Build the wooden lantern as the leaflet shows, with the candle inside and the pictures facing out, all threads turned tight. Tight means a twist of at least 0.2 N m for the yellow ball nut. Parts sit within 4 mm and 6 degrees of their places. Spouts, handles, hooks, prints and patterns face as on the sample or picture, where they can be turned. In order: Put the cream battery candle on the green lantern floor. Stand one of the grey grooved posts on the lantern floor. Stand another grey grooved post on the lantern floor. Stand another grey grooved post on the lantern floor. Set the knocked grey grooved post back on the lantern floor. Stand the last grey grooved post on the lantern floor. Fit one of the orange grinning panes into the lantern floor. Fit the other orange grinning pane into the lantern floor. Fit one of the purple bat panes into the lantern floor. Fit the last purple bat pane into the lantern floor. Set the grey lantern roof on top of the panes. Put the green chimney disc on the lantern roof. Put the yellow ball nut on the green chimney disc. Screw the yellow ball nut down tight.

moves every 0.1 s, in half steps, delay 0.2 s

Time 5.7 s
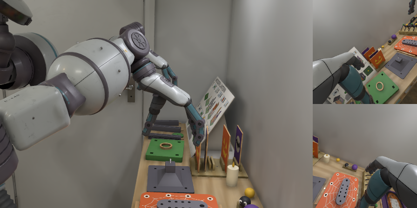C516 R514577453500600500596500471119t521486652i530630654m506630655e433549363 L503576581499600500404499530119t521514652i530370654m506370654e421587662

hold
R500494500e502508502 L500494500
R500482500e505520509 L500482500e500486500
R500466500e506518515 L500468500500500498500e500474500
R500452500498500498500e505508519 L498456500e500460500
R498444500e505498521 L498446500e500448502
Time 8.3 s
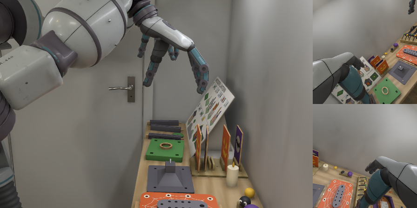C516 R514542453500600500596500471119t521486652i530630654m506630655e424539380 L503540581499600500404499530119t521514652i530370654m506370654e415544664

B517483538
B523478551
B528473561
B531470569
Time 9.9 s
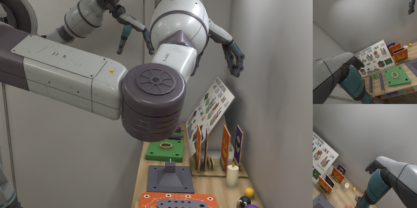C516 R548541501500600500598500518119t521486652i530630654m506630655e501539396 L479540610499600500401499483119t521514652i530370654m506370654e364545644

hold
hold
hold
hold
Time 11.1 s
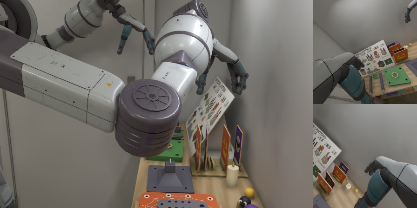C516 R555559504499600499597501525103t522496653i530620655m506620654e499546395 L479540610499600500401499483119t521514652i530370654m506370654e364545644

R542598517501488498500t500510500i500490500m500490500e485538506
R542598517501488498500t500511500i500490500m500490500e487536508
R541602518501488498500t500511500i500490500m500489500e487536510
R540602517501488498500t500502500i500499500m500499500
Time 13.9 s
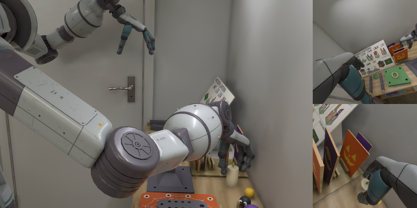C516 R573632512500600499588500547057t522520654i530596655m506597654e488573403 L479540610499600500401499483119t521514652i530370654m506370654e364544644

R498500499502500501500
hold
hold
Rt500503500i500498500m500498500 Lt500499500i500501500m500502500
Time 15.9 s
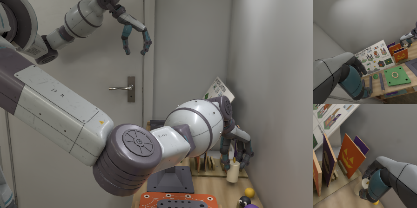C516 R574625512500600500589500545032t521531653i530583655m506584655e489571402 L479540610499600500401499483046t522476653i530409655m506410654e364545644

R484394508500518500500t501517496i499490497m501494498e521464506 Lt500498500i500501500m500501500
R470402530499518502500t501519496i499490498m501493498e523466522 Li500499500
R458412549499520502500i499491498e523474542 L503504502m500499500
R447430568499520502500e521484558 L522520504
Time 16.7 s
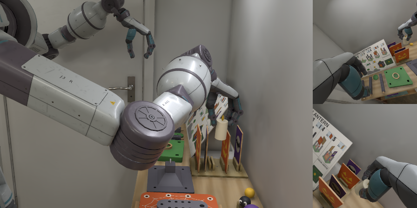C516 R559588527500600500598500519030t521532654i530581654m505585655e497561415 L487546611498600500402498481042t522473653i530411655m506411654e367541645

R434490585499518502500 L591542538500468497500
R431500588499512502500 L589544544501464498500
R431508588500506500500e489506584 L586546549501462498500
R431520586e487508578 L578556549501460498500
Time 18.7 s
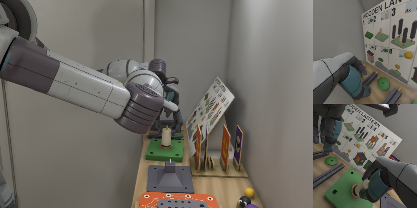C516 R515621579500600500600500506031t520531653i530580655m506585654e491561461 L522617630500600499454499411042t522473653i530411655m506411654e396578625

hold
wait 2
R501504506500500503500
R503510510499500504500
R501516508499500504500
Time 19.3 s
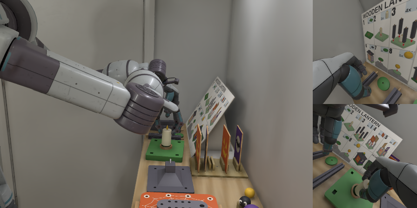C516 R516621579499600501600500506031t521532653i530581655m506585655e491561461 L522617630500600499454499411042t522473653i530411655m506411654e396578625

R500518503
R501518498
R501516498
hold
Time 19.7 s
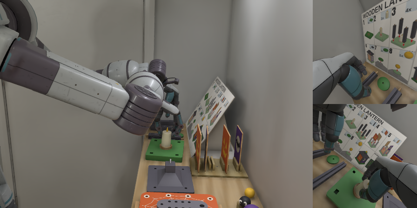C516 R516624580497600500600503506031t521532653i530581655m506585655e490563462 L522617630500600499454499411042t522473653i530411655m506411654e396578625

Rt501514497i500493498
Rt501516496m500492497
Rt502518495i500492497
hold
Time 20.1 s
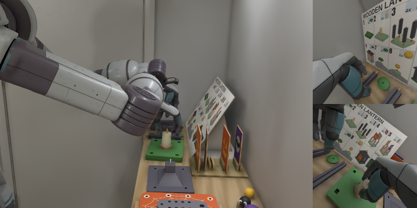C516 R516625580497600500600503506031t521531653i530580654m506585654e489563462 L522617630500600499454499411042t522473653i530411655m506411654e396578625

Rm501492498
hold
hold
hold
R500502500t501516497i499493499m501493499 L508500509500514500500
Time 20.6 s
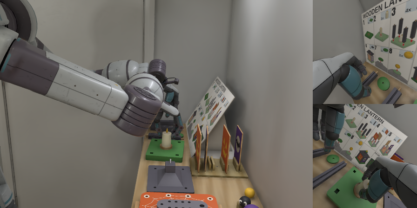C516 R516625580497600500600503506030t521532653i530580654m506584654e489563462 L522617630500600499454499411042t522473653i530411655m506411654e396578625

R500498500t500507499i500497499m500497499 L515500516500528500500
Rt500499500i500500499m500500499 L518498523500536500500
Ri500501500m500500499 L519500522501538498500
Ri500501500m500501500 L517498520501540498500
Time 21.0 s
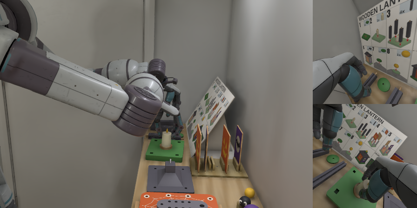C516 R516625580497600500600503506032t521530653i530580654m506585654e489563462 L524617633499600500440499420042t522473653i530411655m506411654e394575627

R500494500t500500499i500501500 L516500519498540499500
R500474500t500498500i500502500m500502500 L517498520498540499500
R500450500t500494500i500508500m500506500e513472500 L516500522500540497500
R501424498500496500500t501491500i500512500m500510500e521460496 L517500520500540497500
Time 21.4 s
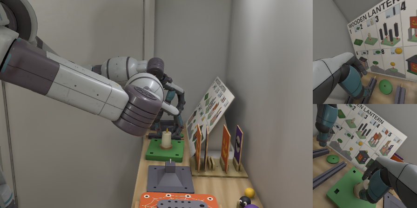C516 R516624580497600500600503506035t521529653i530582654m506586654e489563462 L528617636499600500422499437042t522473653i530411655m506411654e392572630

R502410491498492499500i499511500e531442488 L516500522498538499500
R504416471498484499500t500496500m500503500e538442459 L517502520500538500500
R509430444500476500500i500502501e540454427 L517500520501540498500
R517458418500474500500i500501501e535476396 L517500518498536499500
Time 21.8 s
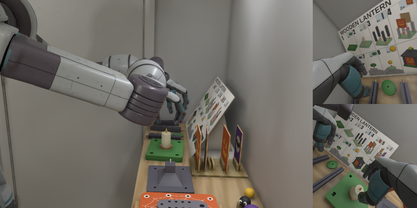C516 R516608579498600500599502510054t521521653i530594654m506596654e494555461 L531617641499600500408499462042t522473653i530411655m506411654e392567632

R518480403500474500500e529488382 L515498516498530499500
R518494399500474500500m500500501e519492374 L510498510500518500500
R518496399500472500500e512490374 L504498505501506498500
R516494399500474500500e506486375
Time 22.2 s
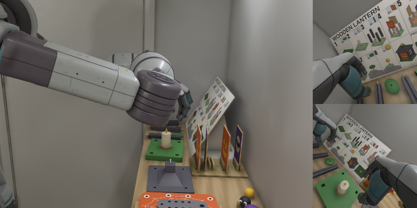C516 R519600562500600500596500528055t521520653i530596655m506595654e501549441 L535617645499600500401499486042t522473653i530411655m506411654e395564633

R515490404499476502500
R513486422499480502500
R510486443500484500500
R506494469
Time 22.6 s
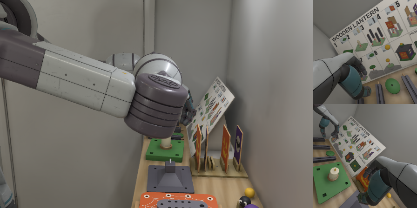C516 R523598542500600500589500546055t521520653i530596655m506596655e503546416 L535617645500600500401500487042t522473653i530411655m506411654e395564633

hold
hold
hold
L491506488499488502500
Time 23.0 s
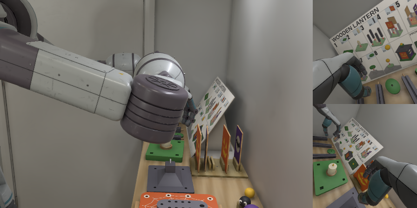C516 R524597536500600500586500550055t521520653i530596655m506596655e502544406 L535617645500600500401500487042t522473653i530411655m506411654e395564633

L481510476499476502500
L472512467499468502500
L471510466500464500500
L471510466500464500500
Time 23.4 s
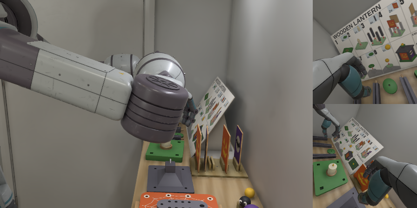C516 R524597536500600500587500550055t521520653i530596655m506596655e502544406 L532619642499600500403499475042t522473653i530411655m506411654e393565633

L472508464500464500500
L472506464502464501500e488512493
L470504463502464501500
L472502464500464500500
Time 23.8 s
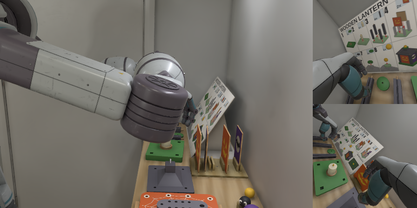C516 R524597536500600500587500550055t521520653i530596655m506596655e502544406 L526620634500600499413500450042t522473653i530411655m506411654e388568633

L469506464499464502500
L472504464500464503500
L472502464500464503500
L472508464500464503500
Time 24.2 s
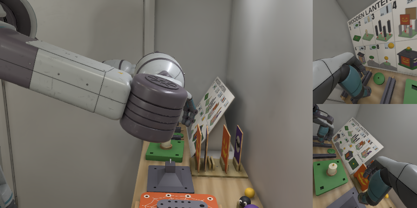C516 R523597536500600500587500550055t521520653i530596655m506596655e502544406 L519620627501600499430500429042t522473653i530411655m506411654e386572630

L472510464500464503500
L474516468500464503500
L477522470500464503500
L481532476500466503500
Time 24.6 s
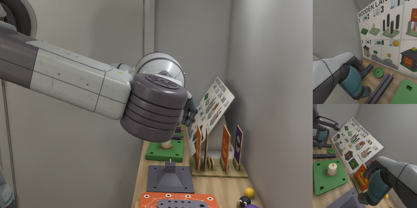C516 R524597536500600500587500550055t521520653i530596655m506596655e502544406 L513622620500600500451500413042t522473653i530411655m506411654e387579626

L486538482500466503500e520534470
L493540490499472502500e520528473
L499534494499480502500e517522478
L501520498502488501500
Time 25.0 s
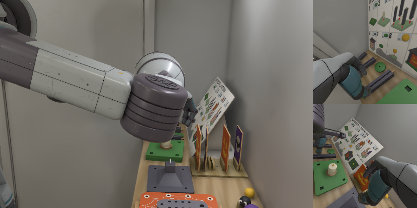C516 R523597536500600500587500550055t521520653i530596655m506596655e502545406 L509629615500600500477500403042t522473653i530411655m506411654e391588618

L500510500
hold
L500500500500500500500
hold
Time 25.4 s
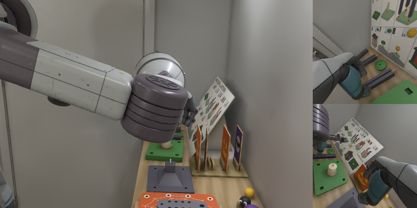C516 R524597536500600500587500550055t521520653i530596655m506596655e502544406 L510632615500600500482500402042t522473653i530411655m506411654e393589616

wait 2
L500510500
L498520499
L498524499
L500520500
L500518500
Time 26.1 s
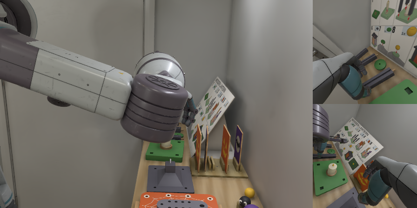C516 R524597536500600500587500550055t521520653i530596655m506596655e502544406 L509634615500600500482500402042t522473653i530411655m506411654e393590615

L500518500
L500518500
L500518500
L500518500
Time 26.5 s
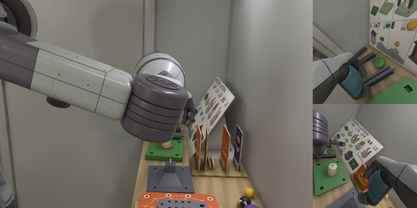C516 R524597536500600500587500550055t521520653i530596655m506596655e502544406 L509638615500600500482500402042t522473653i530411655m506411654e392592614

L500516500
hold
hold
hold
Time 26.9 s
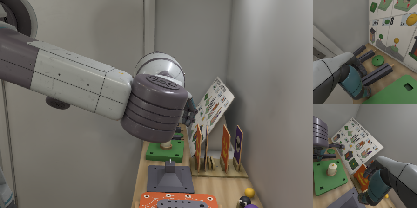C516 R524597536500600500587500550055t521520653i530596655m506596655e502544406 L509642615500600500482500402042t522473653i530411655m506411654e392592613

Ri500502500m500499499
Rt500492502i498510502m500488494
Rt500480502i495518502m501472476
Rt500472499i493527498m502464455
Rt501476497i494523496m503474451
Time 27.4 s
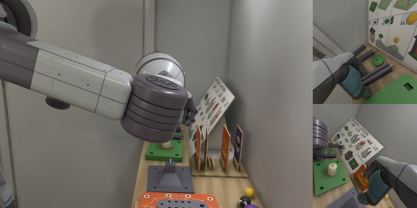C516 R524597536500600500587500550057t521518654i529599656m506592653e502544406 L509642615500600500482500402042t522473653i530411655m506411654e391593613

Rm502489466
hold
Rm500500494
Rm500500498
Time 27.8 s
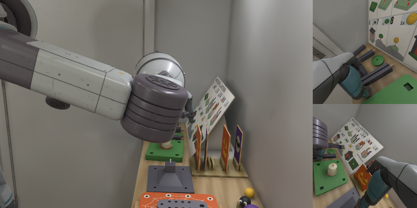C516 R524597536500600500587500550083t522488652i522629653m508555599e502544406 L509642615500600500482500402042t522473653i530411655m506411654e391593613

Rt500508501i500497501 Lt500496500i500504500m500503501
Rt500511501i500494502 Lt500495500i500506500m500504501
Rt500512501i500491502 L500498500t500495500i500506500m500505500
Rt500511500i500490501 Lt500496500i500506500m500506500
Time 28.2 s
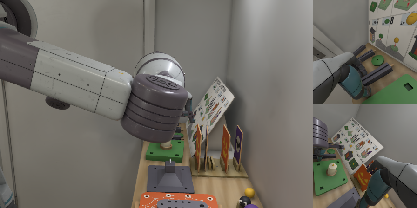C516 R524597536500600500587500550080t522492653i522628653m509555593e502544406 L509642615500600500482500402038t522471653i530413655m506412655e391593613

Rt499511500i499490500 Lt500496500i500506500m500506500
Rt499511500i499491500 Lt500496500i500506500m500505500
R500496513502500504500t500511500i500490500 Lt500496500i500506500m500506500
R502486534507502510500t500505500i500490500 Lt500501500i500501500m500506500
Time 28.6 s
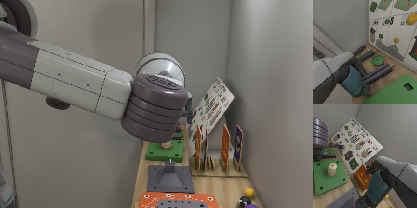C516 R524597536500600500587500550058t521506653i521614655m509555593e502544406 L509642615500600500482500402025t522466653i530421655m506419655e392592613

R502474557511504516500t500503500i500490500e507494540 Lm500502500
R505466574514506521500t500503500i500497500 Lt500490498i500507498m500502499
R505460586516506525500i500496500 L499492502498500499500t501479495i500513496m500504498
R504462588516506525500t500503500i500496500 L499476502497502498500t502474492i500517494m500507496
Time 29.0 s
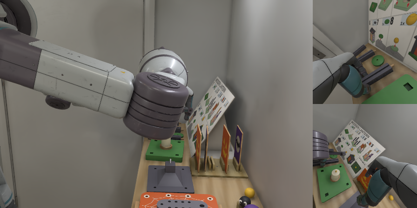C516 R524593545492600506587504549044t521514653i521602655m509555593e503544411 L509642615500600500482500402024t522467654i530423655m506423655e392592613

R504460588518506523500i500497500m500500499e502502567 L499460502493508492500e480480523
R504460588519506524500t500510499i501489499m500500497e499500564 L497454500488516483500t502475492i499517494m500508496
R504460588519506524500t500501500i500499500m500499500 L493454502484520478500
R502462587519506524500i500502500m500500501 L490456503481522476500
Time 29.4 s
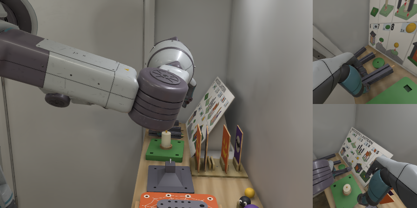C516 R524584564474595518588515546039t521517653i521598655m509555592e504545425 L510636615504600497478498402020t521464653i530424655m506423654e390591615

R502464587520508523500 L493456502478522476500
R504464585519508522500 L494458501477522478500
R504468575517506518500e491502558 L493458500478522479500
R502476557515504514500e493498542 L491458498478522479500
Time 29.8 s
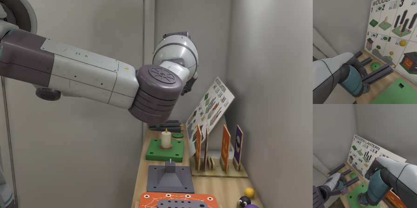C516 R524576583458585532586525545038t521518653i521598655m509555593e502546440 L509627615518597481462489408020t521464653i529424655m505423654e377585622

R502486534510504510500e494502525 L491458498476522479500
R501490516 L492458497474522481500
R499498504 L492460497473522482500e454464521
L494462498473522482500
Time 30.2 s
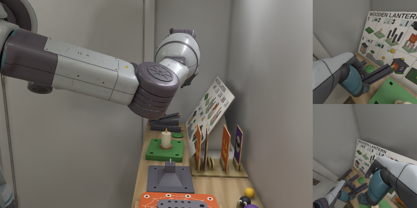C516 R524571594451578540584530544038t521518653i521598655m509555593e500546450 L508618613527589462446482418020t521464653i529424655m505423654e365578627

L496460499473522482500
L494462498472522484500
R500500500 L496460499472522487500
L494460501471522488500
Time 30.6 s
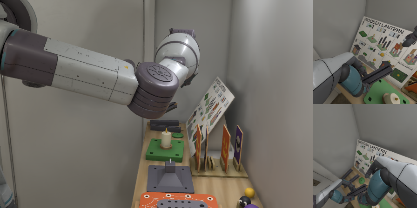C516 R524571595452578540585530544038t521518653i521598655m509555593e500546451 L506609612529576442431475432020t521464653i529424655m505423654e357572631

L497462500473520490500
L497468500474518491500
L498476499482512494500
L500486500491506496500
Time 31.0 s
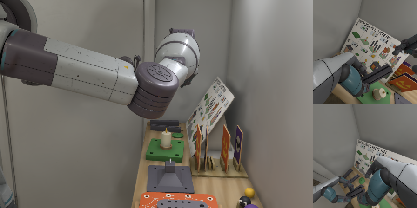C516 R524571595452578540585530544038t521518653i521598655m509555593e500546451 L505600610524560423419468451020t521464653i529424655m505423654e356571632

hold
L498500499497502500500
hold
L500502500500500500500
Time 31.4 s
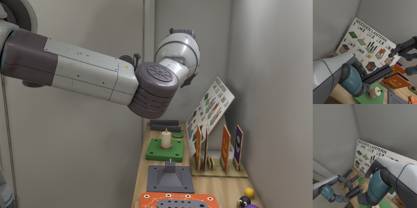C516 R524571595452578540585530544038t521518653i521598655m509555593e500546451 L505598610522556420417468455020t521464653i529424655m505423654e357572631

hold
L500500500
hold
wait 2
R492516501504502501500t500504500i500496500
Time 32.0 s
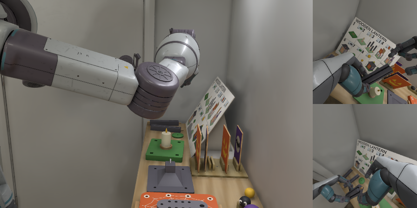C516 R524571595452578540585530544038t521518653i521598655m509555593e500546451 L505598610522556420417468455020t521464653i529424655m505423654e357572631

R484532505508506503500t500505500i500495500
R480542510t500505500i500495500
R478534516t500504500i501494500
R478530519t500504500i501494500
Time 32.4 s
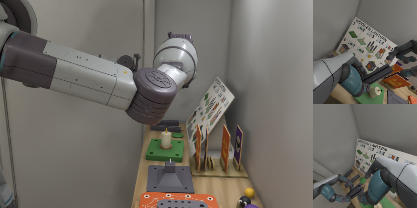C516 R522575595452576544585529543033t521522653i521594655m509555593e499550449 L505598610522556420417468455020t521464653i529424655m505423654e357572631

R481530518t500504500i501494500
R490518510t500504500i500494500 Lt504476493i500518494m501508498
Rt500504500i500495500
R501500498t500504500i500494500
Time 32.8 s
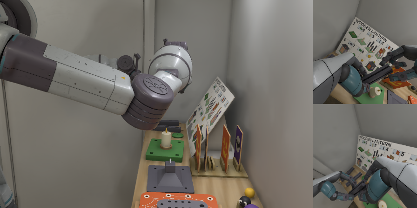C516 R518582599452576544585529543024t521527653i523587655m509555593e497554452 L505598610522556420417468455020t521464653i530424655m506423654e357572631

Rt500505500i501494500
Rt500505500i501494500
Rt500505500i501494500
Rt500505500i501495500
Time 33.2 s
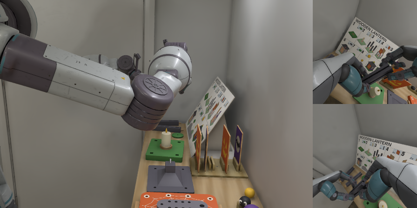C516 R518582599452576544585529543016t522531653i523580655m509555593e497554452 L505598610522556420417468455020t522464653i530424655m506423655e357572631

Rt500500499i500497500
Rt500505498i500495498m500500499
Rt500511497i501490496m500499496
Rt501515497i502487496
Rm500500496
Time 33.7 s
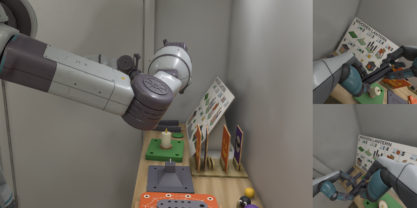C516 R518582599452576544585529543011t522534653i524576655m509555592e497554452 L505598610522556420417468455020t522464653i530424655m506423655e357572631

Ri502487496m500500496
Rm500500496
Rm500500496 Lt502481495i499513496m500505498
Lt501494499i500505499m500502500
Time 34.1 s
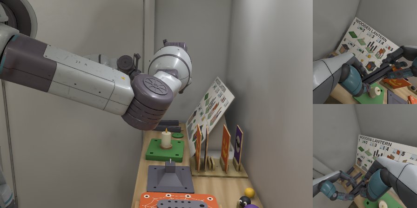C516 R518582599452576544585529543010t521535653i524576655m509554587e497554452 L505598610522556420417468455020t522464653i530424655m506423655e357572631

Rm500500496 L499500502t500501500i500499500m500499500
hold
Rm500500496 Li500499500
Lt500500499m500499500
